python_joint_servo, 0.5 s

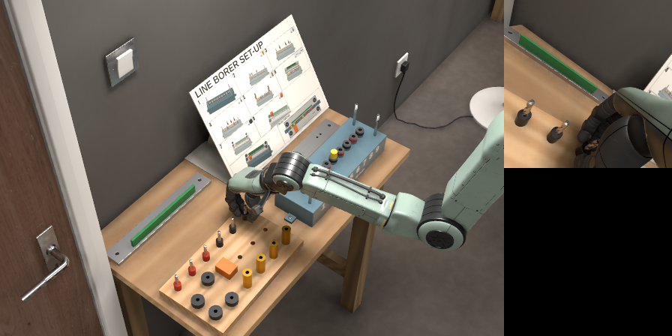R joints -9 9 93 -15 -68 25, 638 57 44, 0 -1 -100, 97 -25 0, 16, tips 20 38 148, 31 74 150, 8 73 150, -13 49 79. Torso joints 721. Base. Camera 71 1035 1426, 33 -59 -73, -87 -49 0
arm.servo_j([-0.161, 0.151, 1.631, -0.269, -1.192, 0.437])
arm.gripper.move(0.016)
arm.move_thumb(0.020, 0.038, 0.148)
arm.move_index(0.031, 0.074, 0.150)
arm.move_middle(0.008, 0.073, 0.150)
arm.move_ring(-0.013, 0.049, 0.079)
torso.move(0.721)
base.move(0.000, 0.000, 0.000)

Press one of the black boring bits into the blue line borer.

arm.servo_j([-0.161, 0.151, 1.629, -0.269, -1.191, 0.438])
arm.gripper.move(0.000)
arm.move_thumb(0.020, 0.041, 0.149)
arm.move_index(0.030, 0.071, 0.150)
arm.move_middle(0.008, 0.068, 0.149)
